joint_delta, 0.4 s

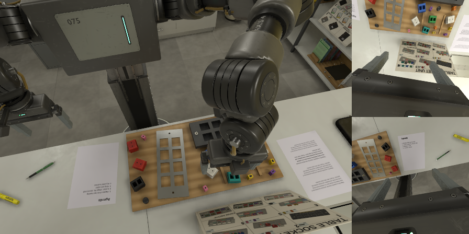R joints 123 33 -102 140 -72 22 -162, 367 -202 428, 0 0 -100, 0 -100 0, 110. L joints 116 25 -115 79 -82 25 133, 597 271 435, 0 1 -100, 12 99 1, 110. Torso joints 849. Base. Camera 745 130 935, -54 7 -84, 20 98 -4

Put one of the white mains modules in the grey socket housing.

R499499500500500498501500 L445525495542540435274500 T501 B500500500
